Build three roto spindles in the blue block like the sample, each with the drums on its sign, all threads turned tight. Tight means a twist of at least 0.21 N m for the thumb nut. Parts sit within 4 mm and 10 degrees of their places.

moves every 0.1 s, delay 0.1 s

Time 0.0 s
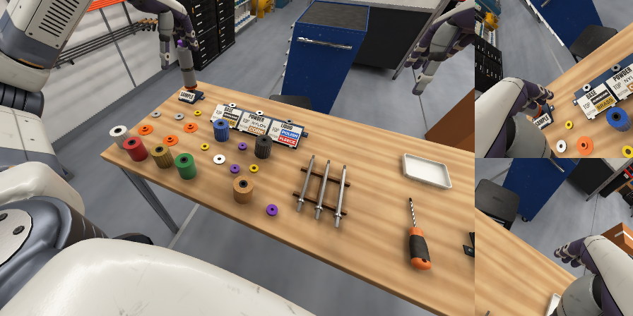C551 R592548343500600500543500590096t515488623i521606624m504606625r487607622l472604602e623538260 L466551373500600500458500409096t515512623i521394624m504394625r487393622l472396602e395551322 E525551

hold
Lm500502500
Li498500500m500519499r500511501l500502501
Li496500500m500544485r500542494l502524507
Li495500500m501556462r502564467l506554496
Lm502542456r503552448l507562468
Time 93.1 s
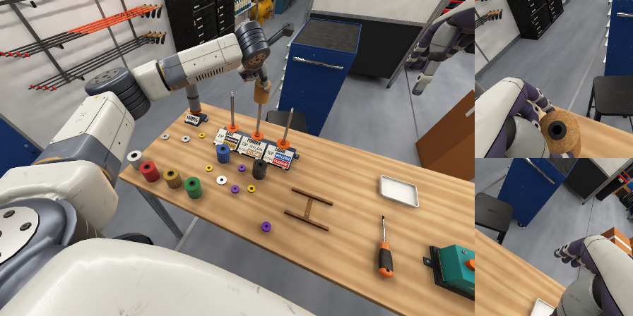C551 R592548343500600500543500590096t515488623i521606624m504606625r487607622l472604602e623538260 L523588404538591514534500406034t515488624i515425625m506455563r490458556l478458551e437560342 E525551

L500516500t503480497r500499499
L500522500e498506499
L500530500e497509498
L499540500e500515498
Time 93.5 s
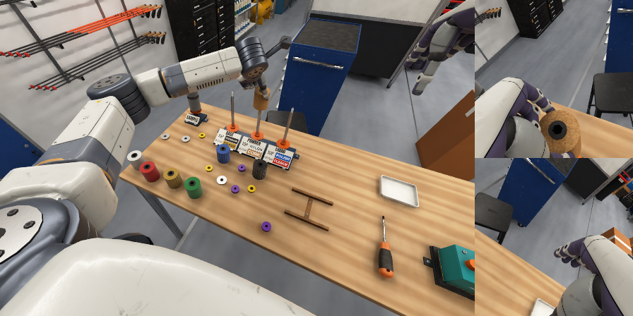C551 R592548343500600500543500590096t515488623i521606624m504606625r487607622l472604602e623538260 L523597404538591514534500406034t516488624i515425625m506455563r490457556l478458551e436563342 E525551

L500547500e499520496
L500551500t500480497e502522496
L500551500e503521496
L500546500
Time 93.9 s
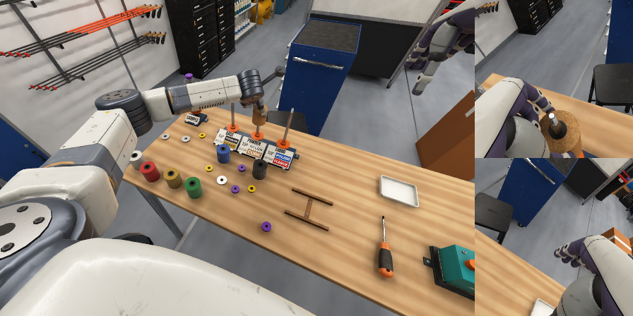C551 R592548343500600500543500590096t515488623i521606624m504606625r487607622l472604602e623538260 L523617404538591514534500406034t517488624i515425625m506455563r490457556l478458551e436571341 E525551

L500537501
L500524500
L500511500
L500503500
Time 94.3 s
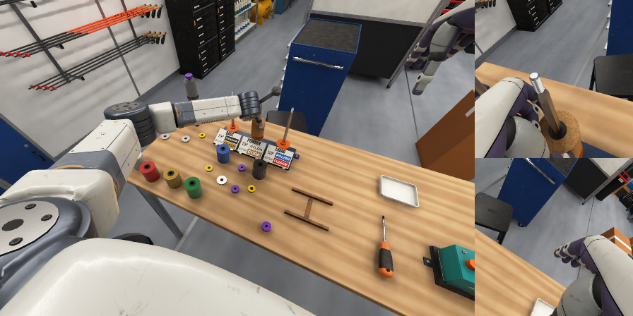C551 R592548343500600500543500590096t515488623i521606624m504606625r487607622l472604602e623538260 L523630404539591514534500406034t516489624i515425625m506455563r490457556l478458551e437578339 E525551

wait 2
L500500501t500490500i501510499
Lt501500500i500501500
Lt500502500i500498500
Lt500504500i500496500
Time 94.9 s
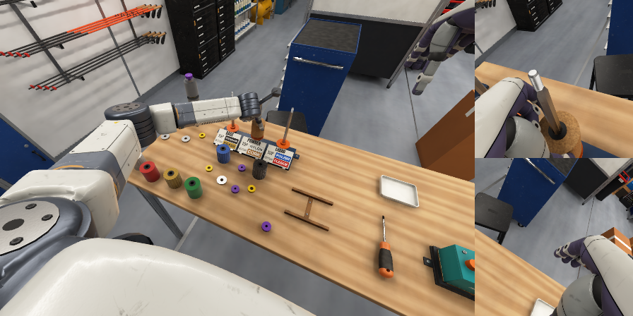C551 R592548343500600500543500590096t515488623i521606624m504606625r487607622l472604602e623538260 L523631404539591514534500406036t516490624i515424625m506455563r490457556l478458551e437578339 E525551

Lt499509500i500487500m500501503r500501502l500501501
Lt499510500i500486500m500501507r501503503l501502505
Lt499504500i500490500m500502507r500502506l500501503
Lt500499500m500500506r500501504l501502505
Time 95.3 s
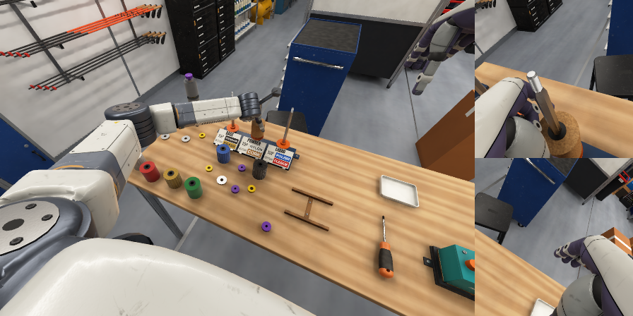C551 R592548343500600500543500590096t515488623i521606624m504606625r487607622l472604602e623538260 L523631404539591514534500406051t515499624i515411625m506456567r490459558l478459554e437578339 E525551

L499500499m500500505l501501504
L498499499i500501500r500500502
L493495498r500500502l500500502
L486488495m500500501r500500502l500500502
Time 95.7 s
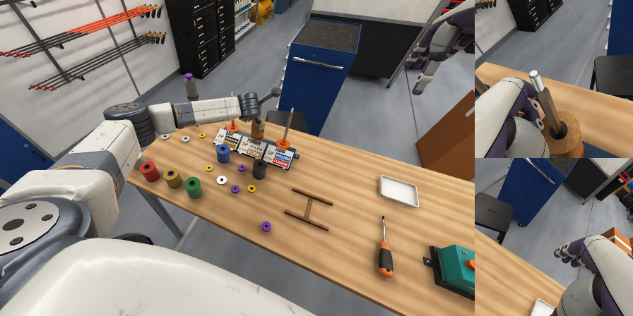C551 R592548343500600500543500590096t515488623i521606624m504606625r487607622l472604602e623538260 L522630403538591514534500406049t515497624i515410625m506457573r490460562l479461558e437578339 E525551

L477485490r500500502
L469485486r500500502
L463491481r500500502e460489489
L457498475
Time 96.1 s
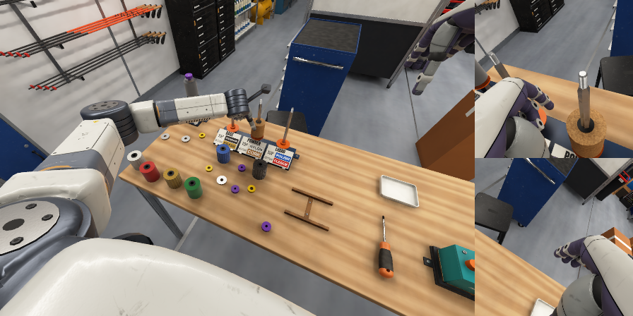C551 R592548343500600500543500590096t515488623i521606624m504606625r487607622l472604602e623538260 L512624399539591515534501406049t515497624i515410625m506457574r490460565l478461560e427576337 E525551

L454503471499501500500
L453505469
L453505469500501500500
L453506469500501500500
